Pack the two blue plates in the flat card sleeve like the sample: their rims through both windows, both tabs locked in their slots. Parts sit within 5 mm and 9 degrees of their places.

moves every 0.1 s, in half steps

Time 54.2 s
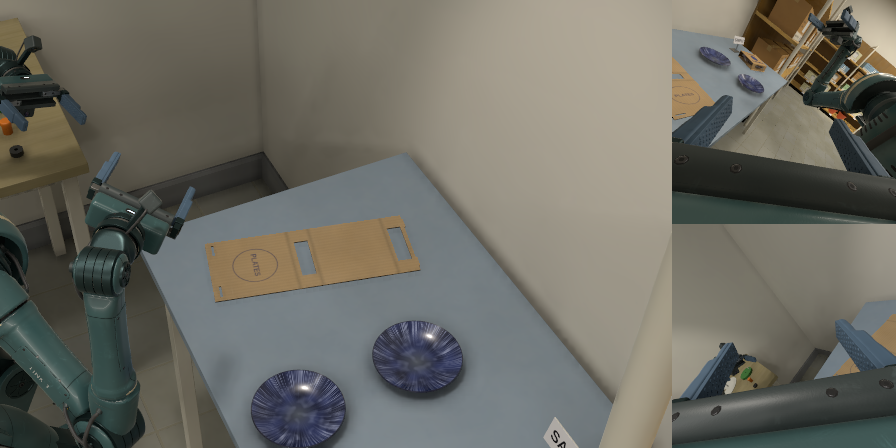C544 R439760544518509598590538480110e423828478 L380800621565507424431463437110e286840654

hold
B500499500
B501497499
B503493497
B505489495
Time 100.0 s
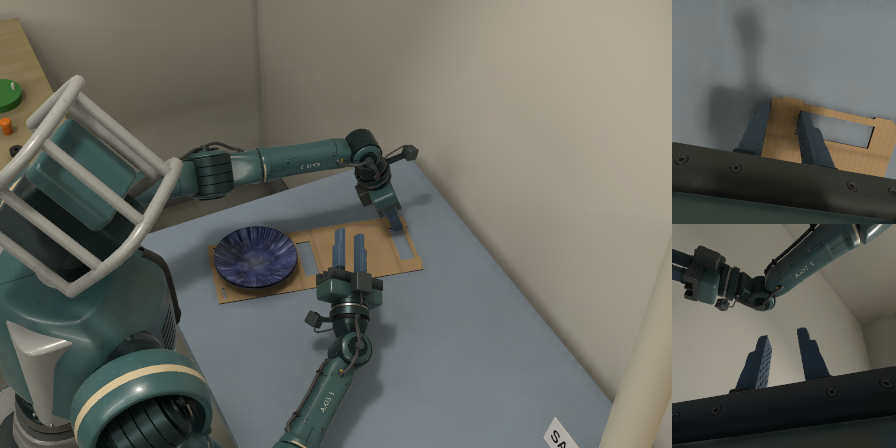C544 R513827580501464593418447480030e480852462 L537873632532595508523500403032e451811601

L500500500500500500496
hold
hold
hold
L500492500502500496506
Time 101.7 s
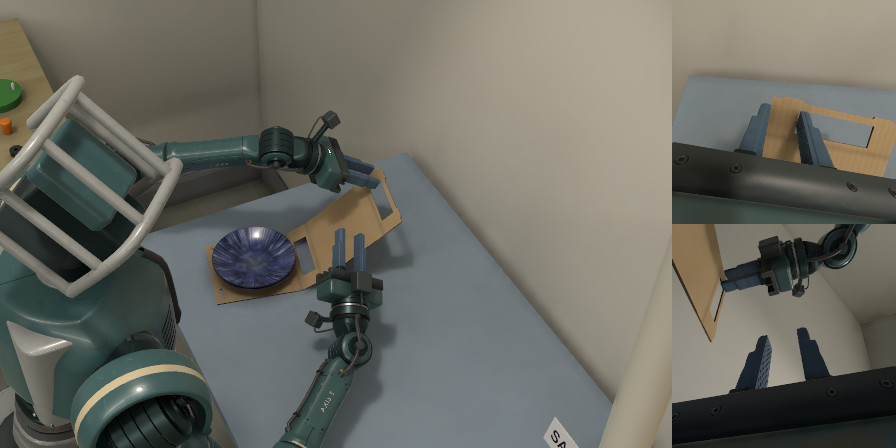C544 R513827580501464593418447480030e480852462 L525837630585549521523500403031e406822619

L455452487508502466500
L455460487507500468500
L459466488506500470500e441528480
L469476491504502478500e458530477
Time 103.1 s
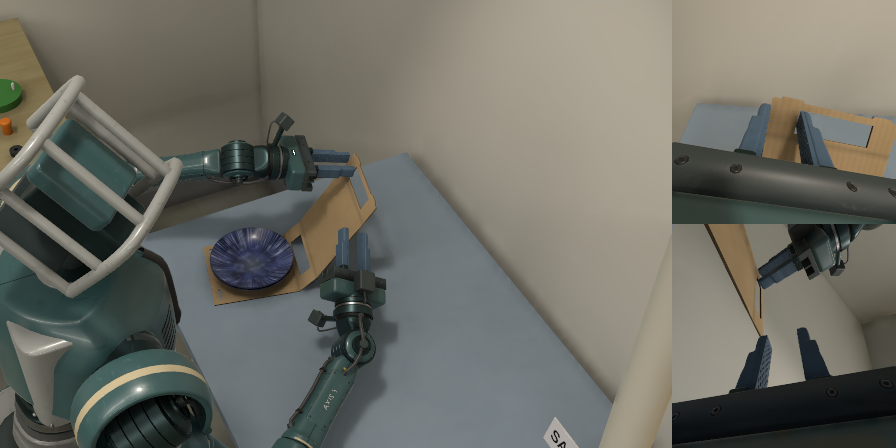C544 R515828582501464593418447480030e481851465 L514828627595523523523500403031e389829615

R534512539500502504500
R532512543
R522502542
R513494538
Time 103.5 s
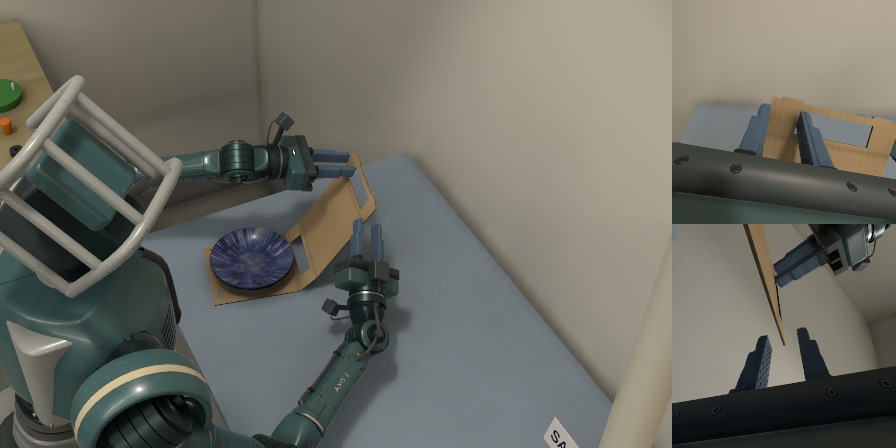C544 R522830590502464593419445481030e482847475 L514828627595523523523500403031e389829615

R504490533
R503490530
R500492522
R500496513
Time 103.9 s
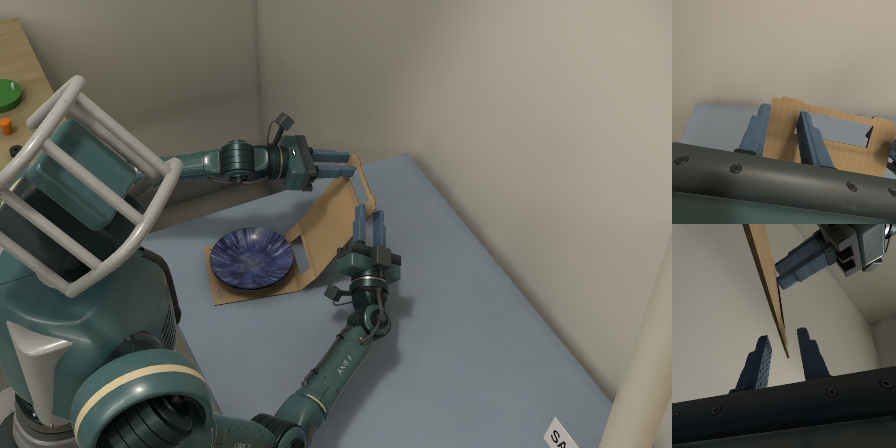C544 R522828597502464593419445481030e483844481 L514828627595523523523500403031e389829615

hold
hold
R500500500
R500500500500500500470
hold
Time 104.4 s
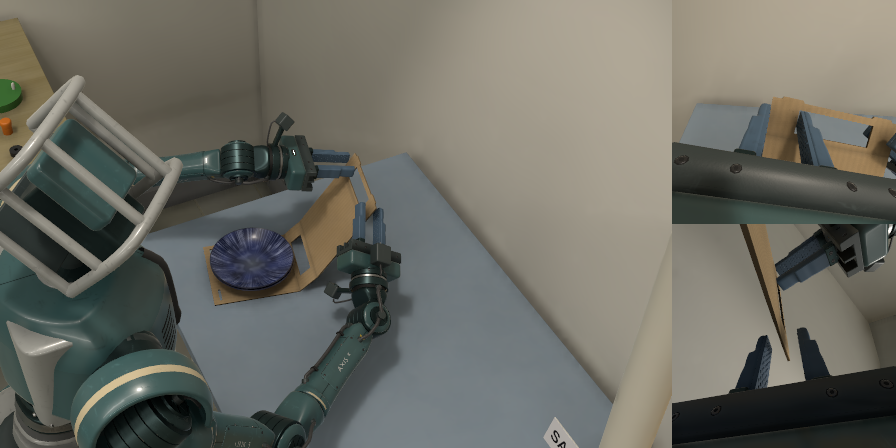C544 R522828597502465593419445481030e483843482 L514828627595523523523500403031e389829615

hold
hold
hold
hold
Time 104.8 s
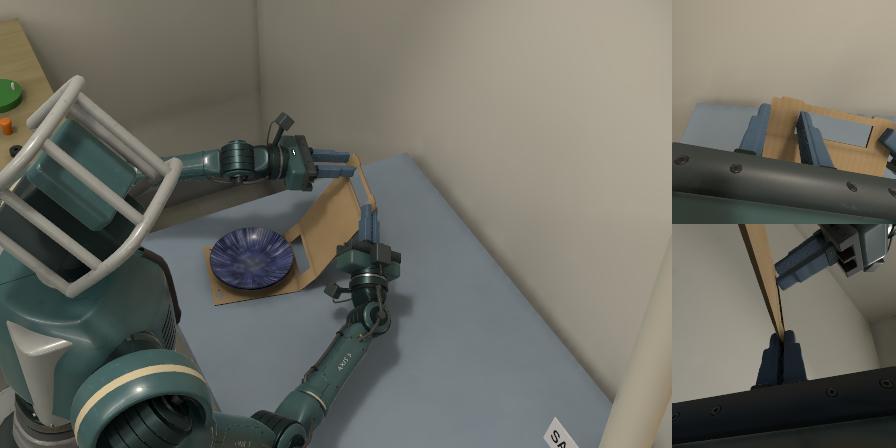C544 R522828598502464593419445481003e483843482 L514828627595523523523500403031e389829615

hold
hold
L498500499500500500513
hold
hold
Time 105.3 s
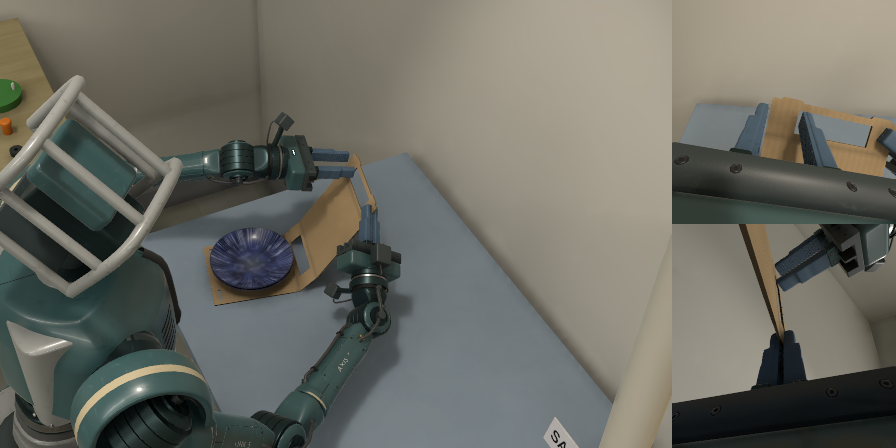C544 R522828597503465593419445481002e483843482 L514828627595523523523500403036e389829615

L500500500
L497500501499500502500
L488500501496498504500
L479502512490494511500
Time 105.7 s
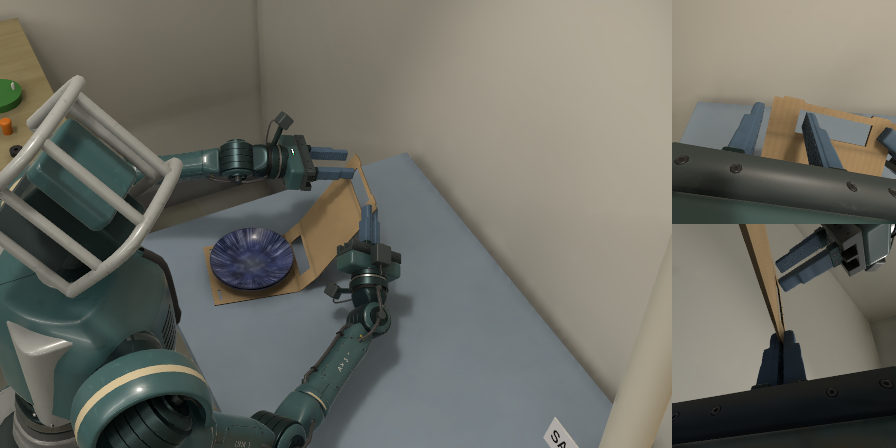C544 R522828597503465593419445481002e483843482 L514828627594524523523500403044e388828615

L469506527486490520500
R496498500501500498500 L466508541482486527500
R490492497501500494500 L467510548479484528500
R478486496504500484500 L470512552479484530500
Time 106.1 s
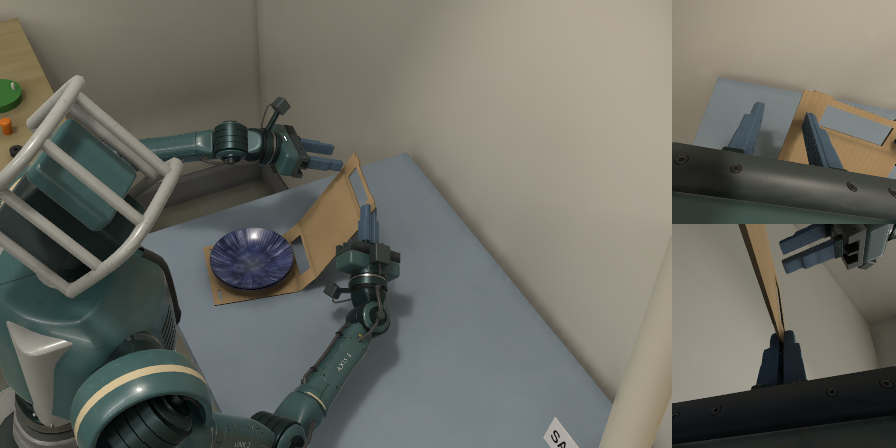C544 R522828597502464593418446481002e483843481 L507829633588540526532493405044e386821620

R464480491506500474500 L471514555480484530500
R452476489507500468500 L472512555481482529500
R446478487508498466500 L475512555481480529500
R442482487510498462500e482514491 L477512555481480529500
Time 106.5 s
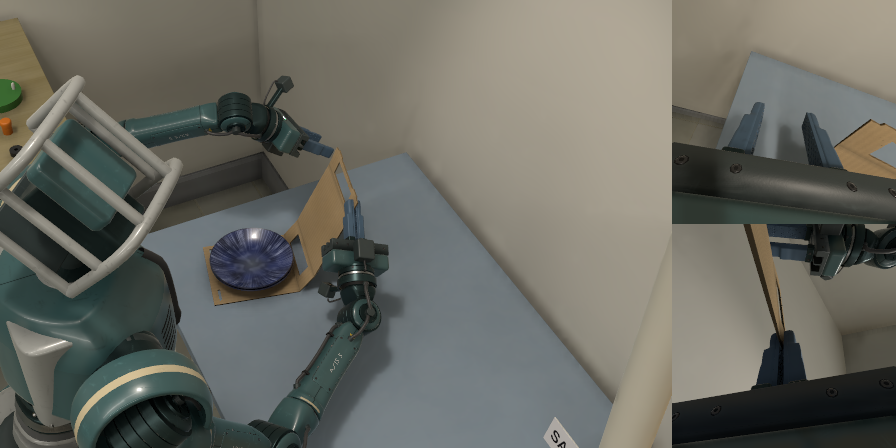C544 R513822595494460592408466479002e481846479 L501832646571563530547488413044e390815623

R444488488508498462500e479514492 L478514554484480528500
R442492487508500462500e482514491 L476514557486478529500
R444498488510500462500 L477512555486476529500
R445502488510498462500 L479512556486476529500
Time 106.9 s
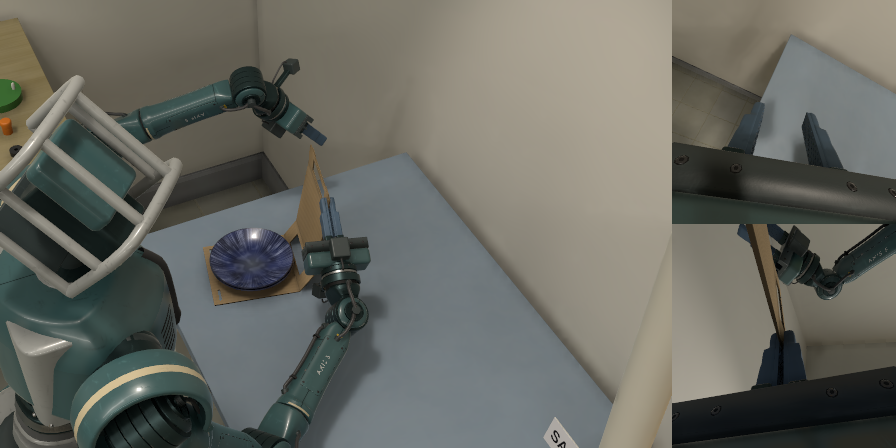C544 R501819592483458589403493478002e478848477 L496835657552580531562490423044e398813624

R452506489509498464500 L479512556486478529500
R455506491508500462500 L478510554488478528500
R460508491508500462500 L480508548490478524500
R463510493508500462500 L484506537494484517500
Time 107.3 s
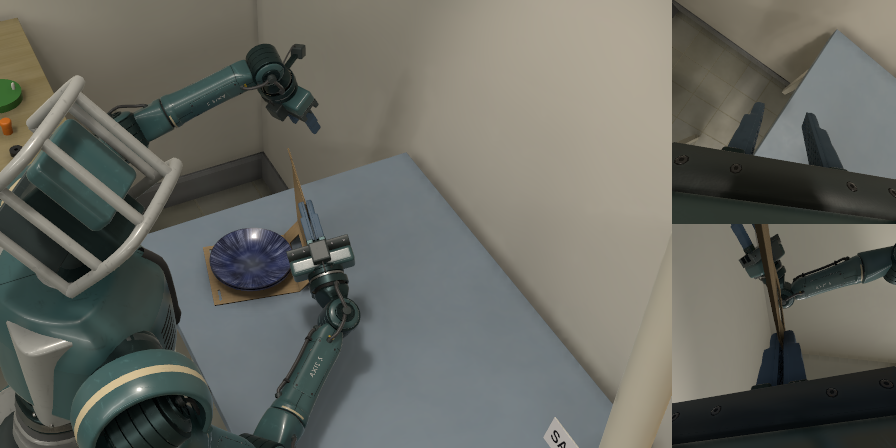C544 R492819590472458586404520479002e477850476 L492837668530591530575496434044e409809624

R467512495508498462500 L490504524496490512500
R468512493508498462500 L494502513498494508500
R470510494507500463500 L497502505
R470510494508500462500
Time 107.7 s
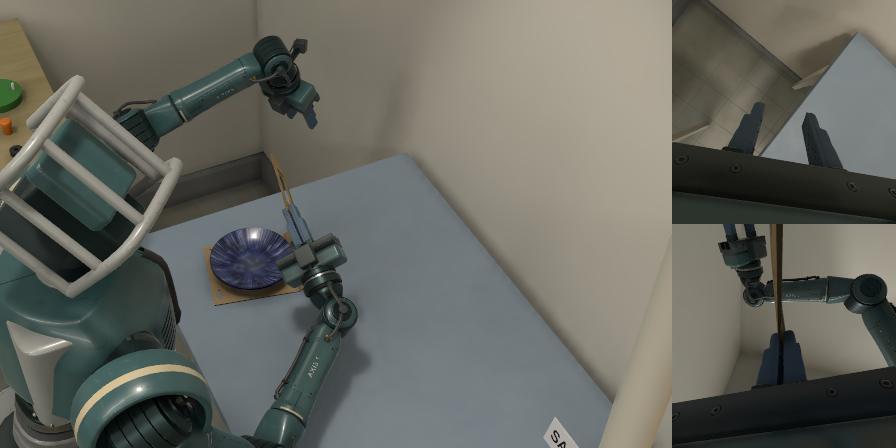C544 R485820589461462584413546480002e477850475 L490838671523593529579500438044e413807624

R471512495508500462500
R471512495508500462500
R472514493508500462500
R470516492508500462500
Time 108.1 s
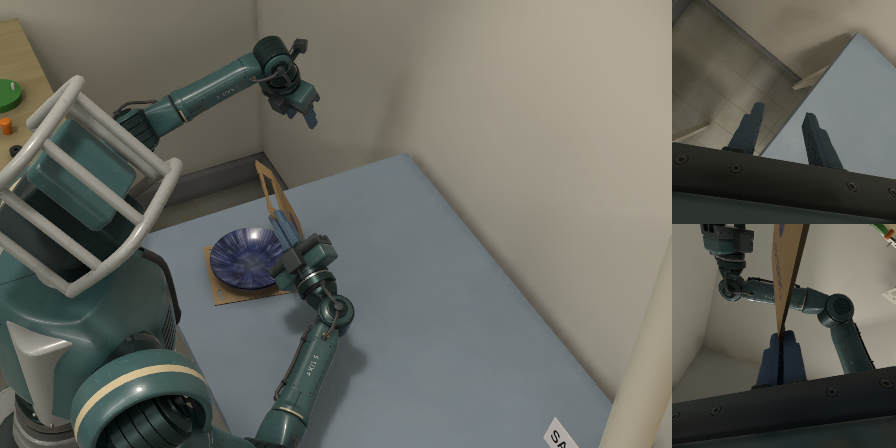C544 R479823587451468582429568484002e479849474 L490838671523593529579500438044e413808624

R470516494508500462500e501500494
R471518495508500462500e501500494
R471518495508500462500e505500494
R474520494508500462500e507500490
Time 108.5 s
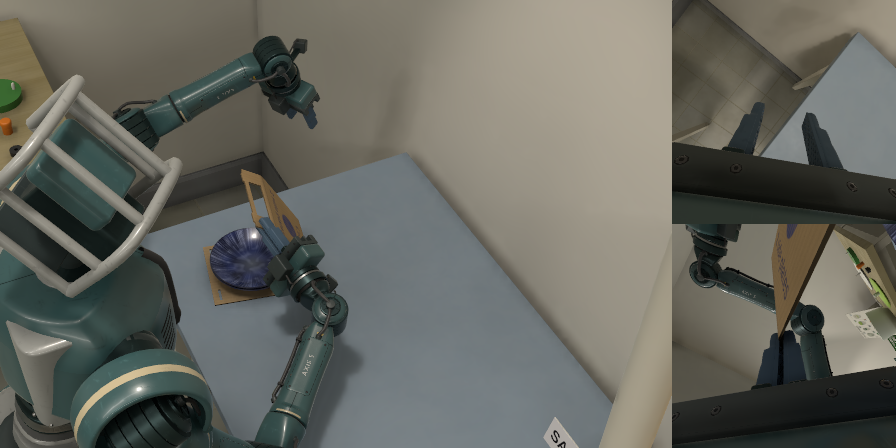C544 R473826586444477580450586489002e479850473 L490838671523593529579500438044e413807624

R474520494508502462500
R474522494508502462500
R474524494508500462500
R476524495508500462500
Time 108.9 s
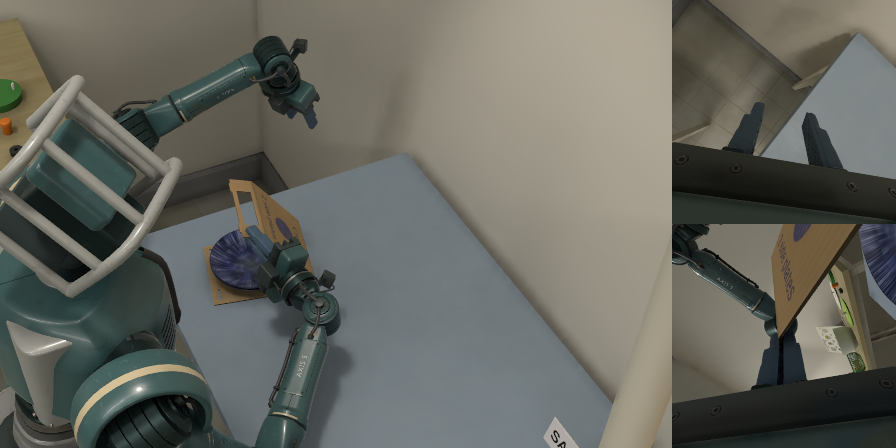C544 R467831585440488579474596495002e480850471 L490838671523593529579500438044e413807624

R476524495508500462500
R476526495508500462500
R478528496508500462500
R478530496508500462500
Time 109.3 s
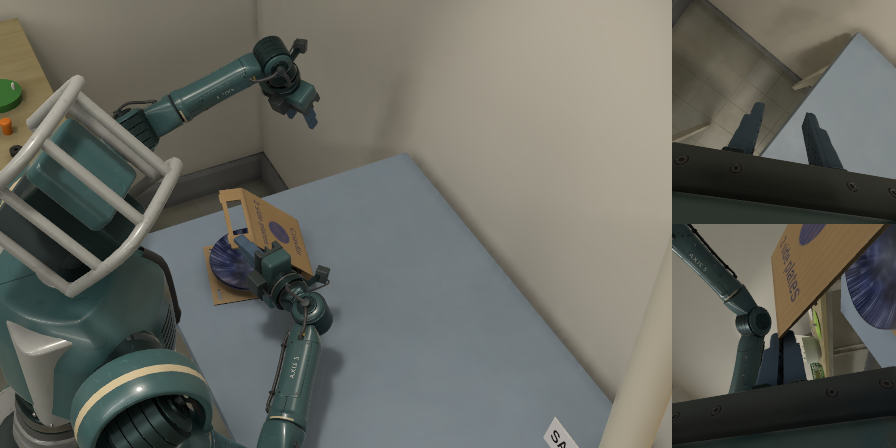C544 R463835584439498579498600500002e481850468 L490838671523593529579500438044e413807624

R478532496508500462500
R478534496508500462500
R478536496506498461500
R479536496506498461500
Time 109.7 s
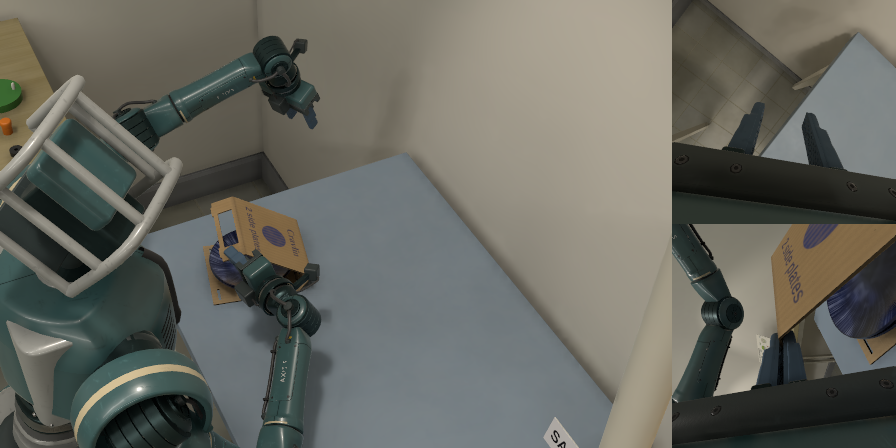C544 R458842583440510579524597506002e482850466 L490838671523593529579500438044e413807624

R482538496508498462500
R485536495507498463500
R487536496506498465500e496506491
R492528498504498473500e494504495
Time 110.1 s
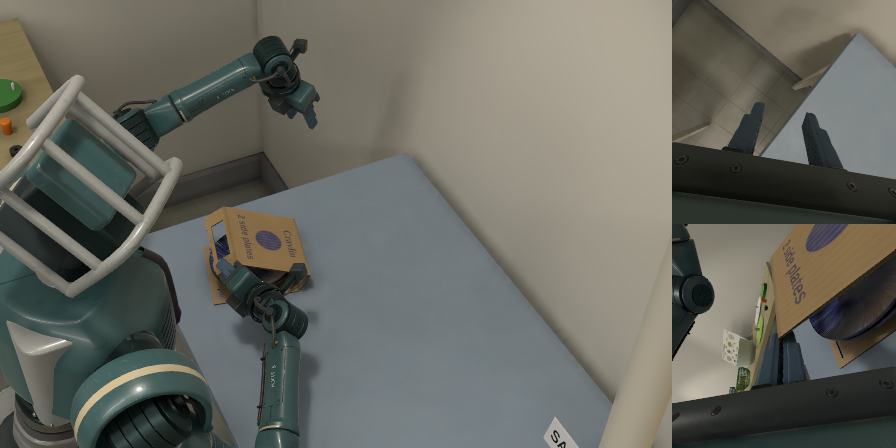C544 R454850582445522580551585512002e482851464 L490838671523593529579500438044e413808624

R494520499503498481500e497502496
R498510499501500489500e504498497
R498504499499500493500e504498497
Re504498500
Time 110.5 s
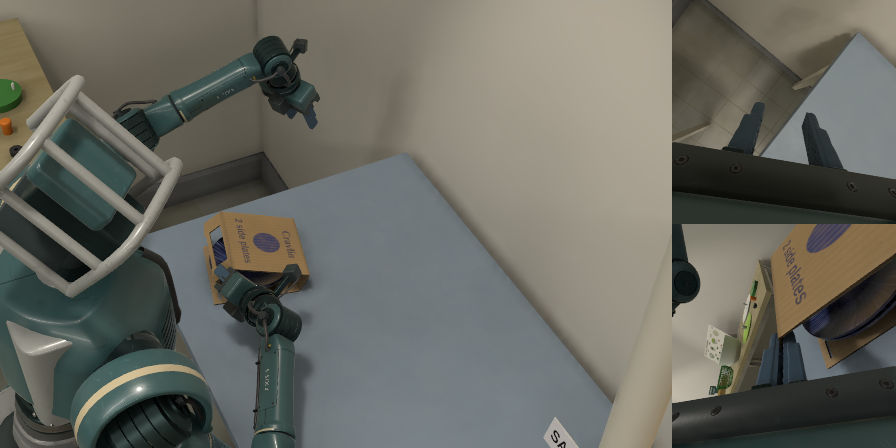C544 R453853581447525581559580514002e481851463 L490838671523593529579500438044e413807624

R500500500
hold
R502498501
R504490502500500496500
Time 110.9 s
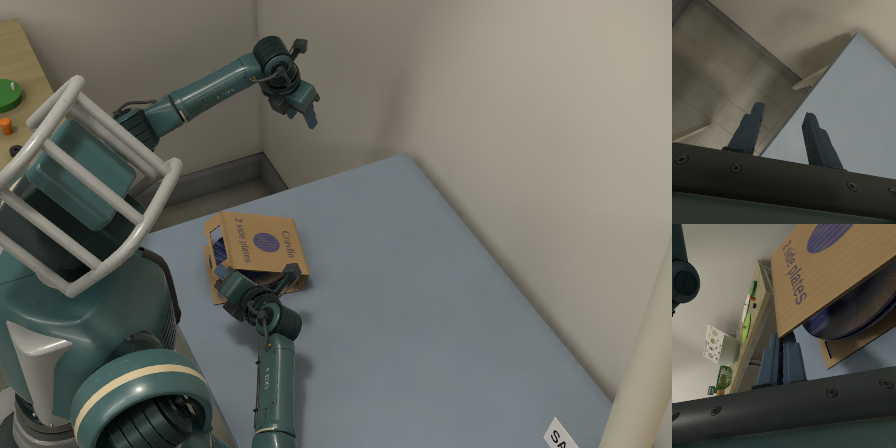C544 R453852582447526581559580514002e482851463 L490838671523593529579500438044e413808624

R502490501501500494500
R496500500501500489500
R486518497501498489500
R476534495502498492500
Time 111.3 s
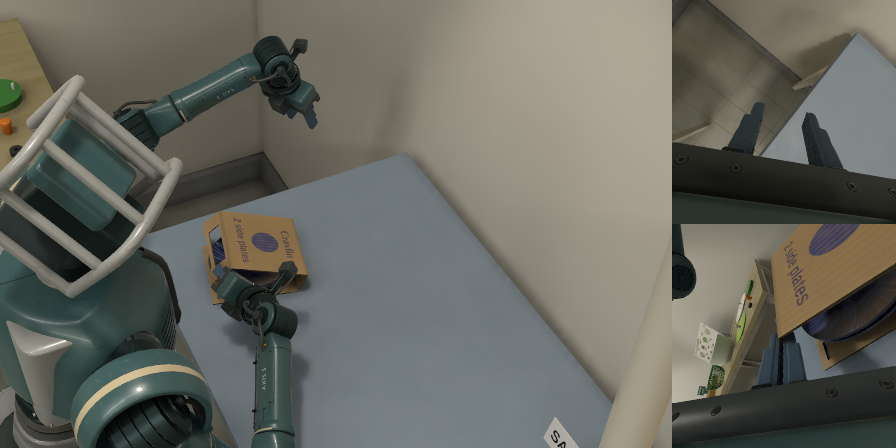C544 R452854581449527581564576515002e482851463 L490838671523593529579500438044e413808624

R477542493502498487500
R485538495504498475500
R493532496506498465500
R496530498507498463500
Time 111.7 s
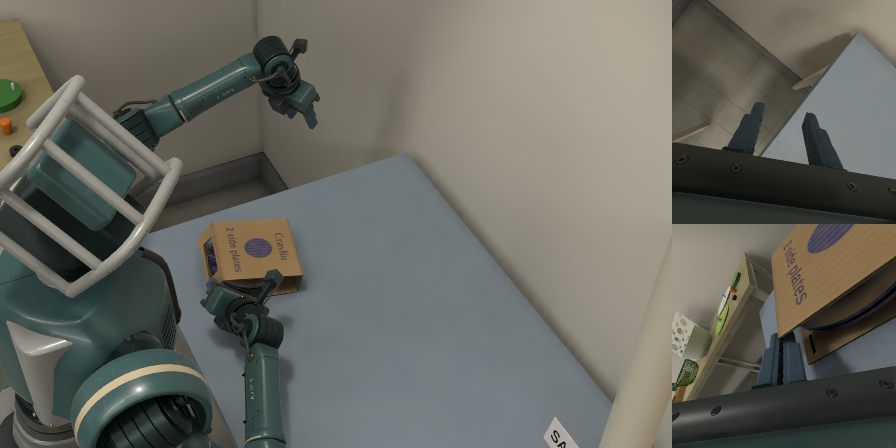C544 R449861581454532583576563518002e480852461 L490838671523593529579500438044e413808624

R498524499507498463500
R502516501507498463500
R506510501507500463500
R506508501506500465500
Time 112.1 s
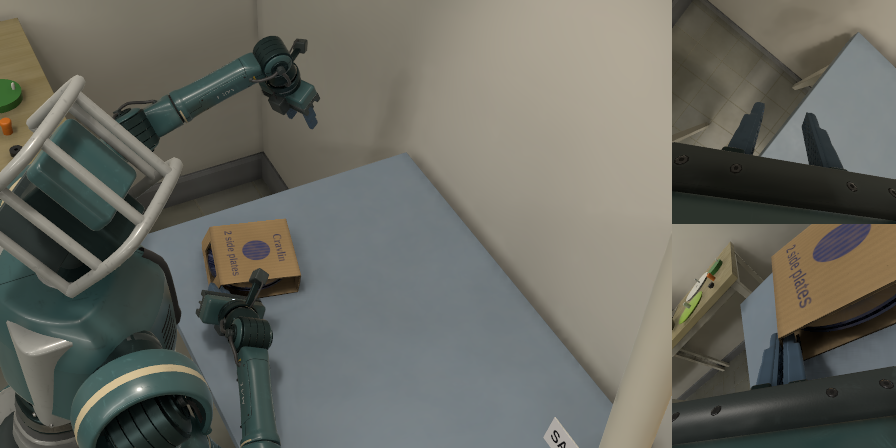C544 R449864581462537584588543521002e479853460 L490838671523593529579500438044e413808624

R506506501506500470500
R504506500504498473500
R504504502504498475500
R502506501504500478500
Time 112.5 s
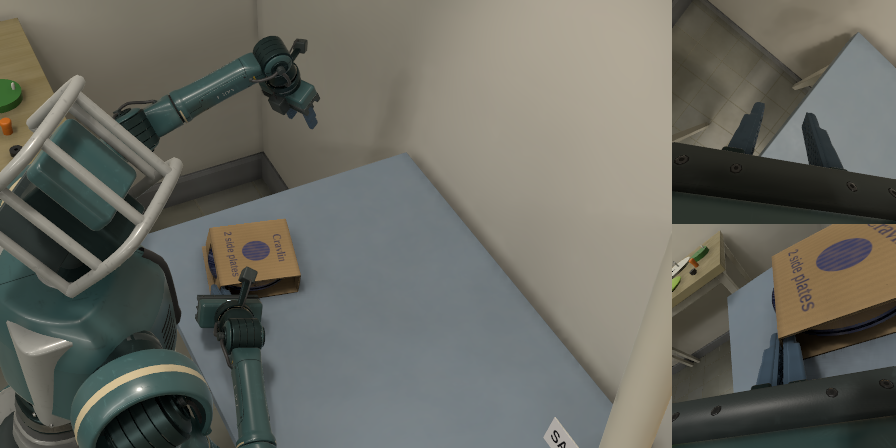C544 R450865581470541586595522522002e479853460 L490838671523593529579500438044e413808624

R502506501503500481500
R500506500502498487500
R500506500501498494500
R500506500500500496500
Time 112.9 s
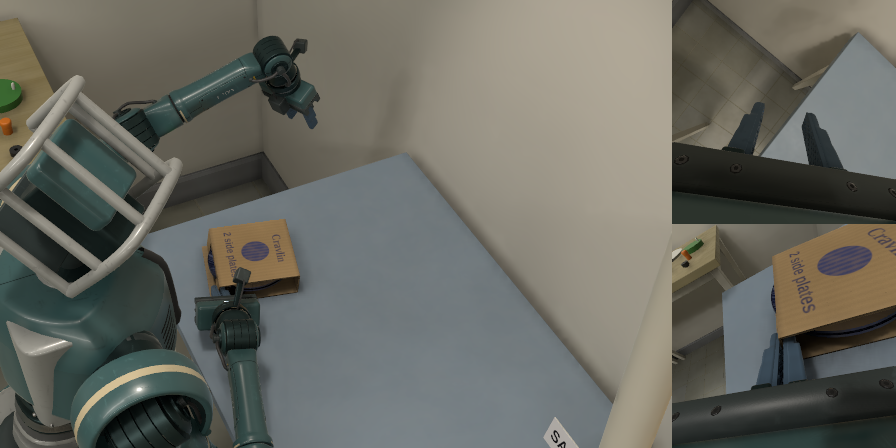C544 R450866581473541587596515523002e478854460 L490837671523593529579500438044e413807624

R500506500499500497500
hold
hold
R502504501501500494500
R504502500502500487500
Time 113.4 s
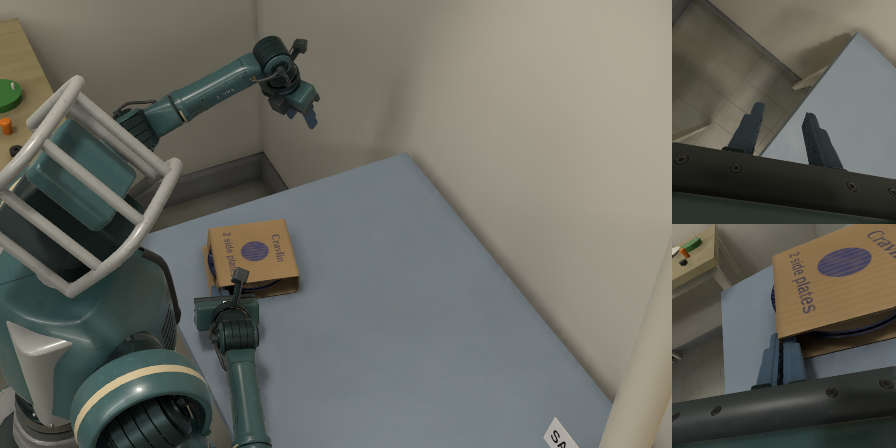C544 R450866581474541587597512523002e477854460 L490838671523593529579500438044e413808624

R506502501502500483500
R504502500502500483500
R504500502504500484500
R506500501504500484500
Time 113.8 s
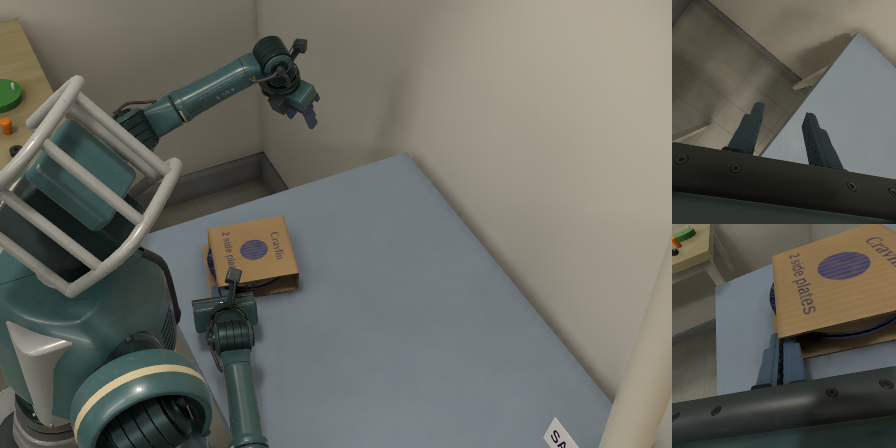C544 R451866581478542588597502523002e476854460 L490837671523593529579500438044e413808624

R506500501503500486500
R506502501501500489500
R500502500499500497500
R500504500497500505500
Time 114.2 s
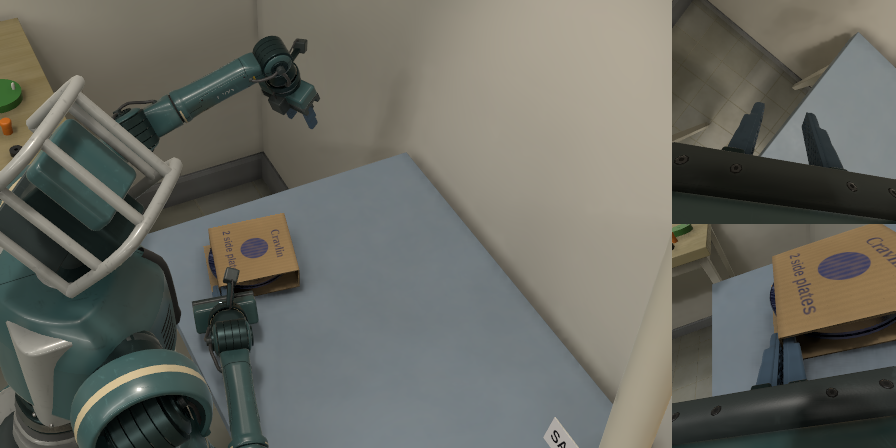C544 R451866581479542588597499524002e476854460 L490838671523593529579500438044e413808624

R500508500496500507500
R498512499498500504500
R498516499
R498518499
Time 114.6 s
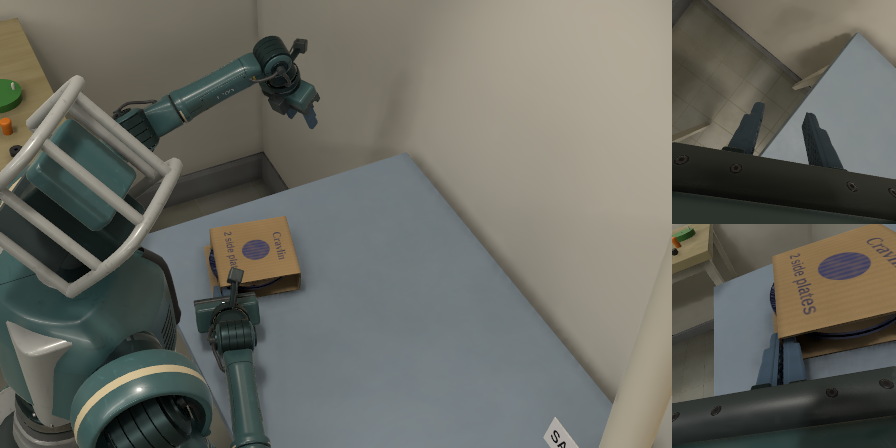C544 R452866581478542588597503523002e477854460 L490837671523593529579500438044e413807624

hold
hold
hold
R500510500
R500504500500502500510
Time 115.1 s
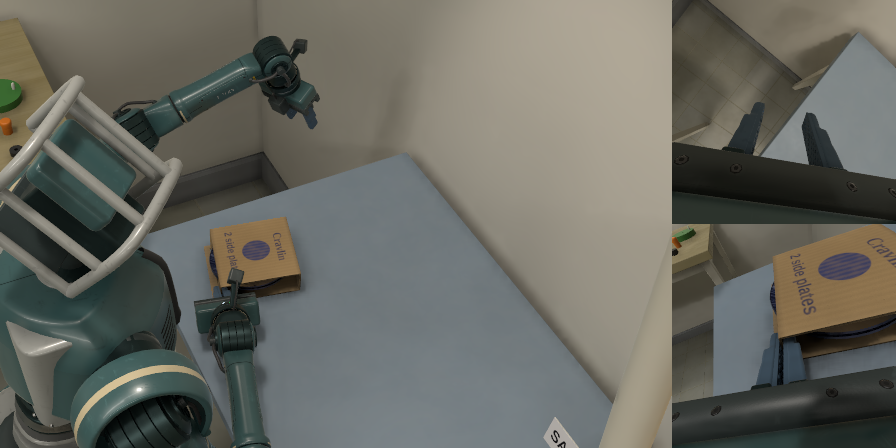C544 R452866581477541588597503523002e477854460 L490838671523593529579500438044e413808624

R500502500
hold
hold
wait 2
R497500501
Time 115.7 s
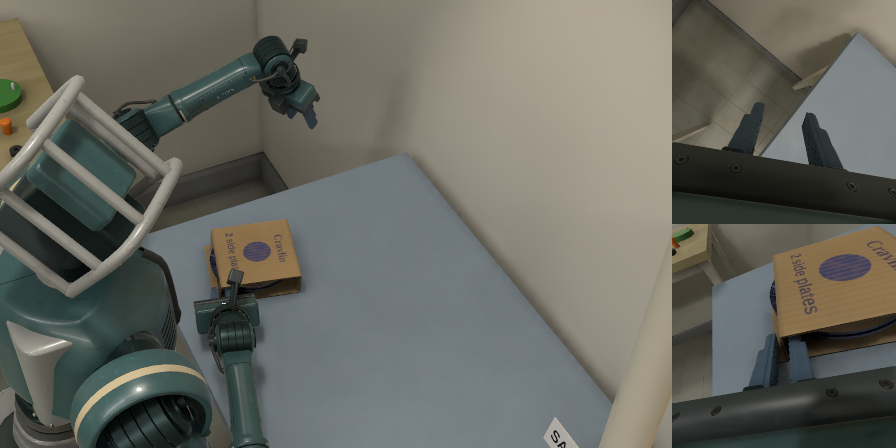C544 R452867581478542588597503523012e476854459 L490838671523593529579500438044e413808624

hold
hold
hold
R502496492
R504490482
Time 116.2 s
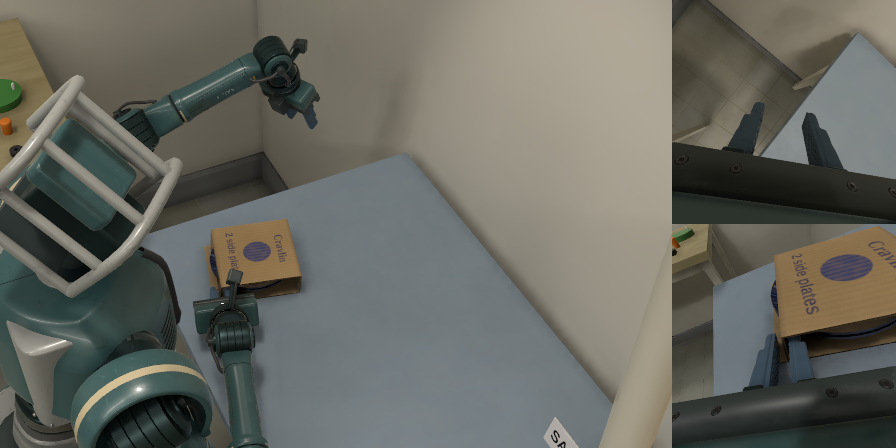C544 R451866581478541588597503523012e476854459 L490838671523593529579500438044e413808624

R509484469
R512478459500500500510
R512464450
R512450448500500500524
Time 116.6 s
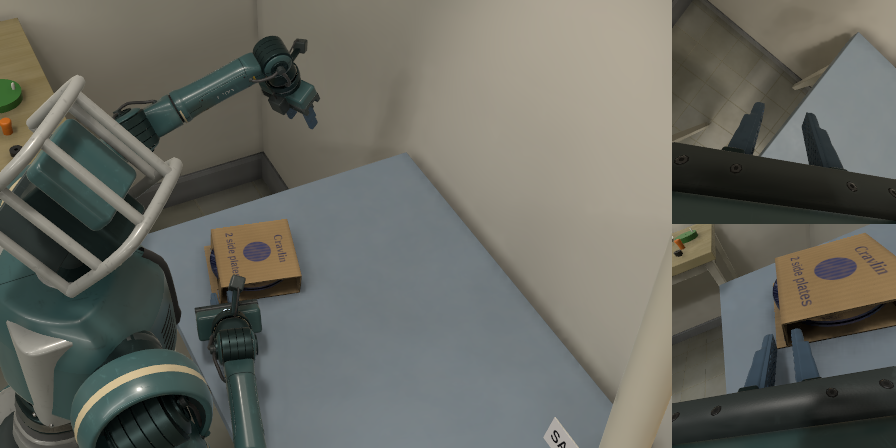C544 R454861572478541588597503523022e478854452 L490838671523593529579500438044e413808624

R511438452e529486470
R510434458500500500513e529484478
R508444470
R505464480
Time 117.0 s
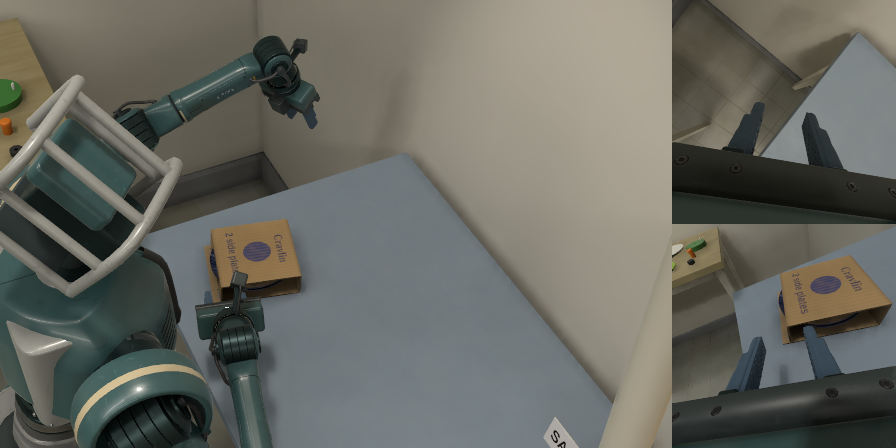C544 R456849564478541588597503523044e483852447 L490838671523593529579500438044e413807624

R503482490
hold
hold
hold
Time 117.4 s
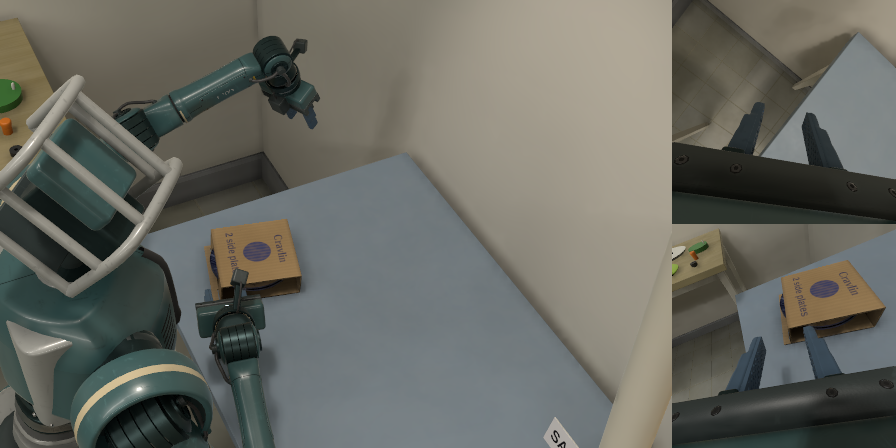C544 R456846562478542588597503523044e484851446 L490838671523593529579500438044e413807624

hold
hold
hold
hold
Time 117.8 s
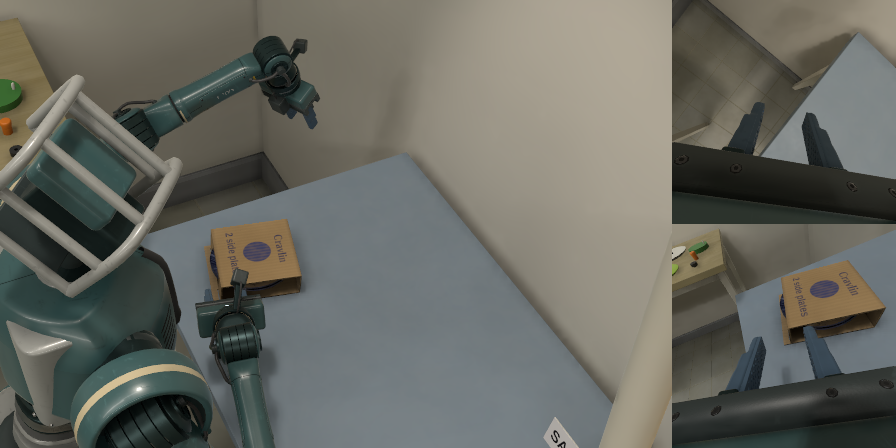C544 R456846562478541588597503523044e484851446 L490838671523593529579500438044e413807624

hold
hold
hold
hold
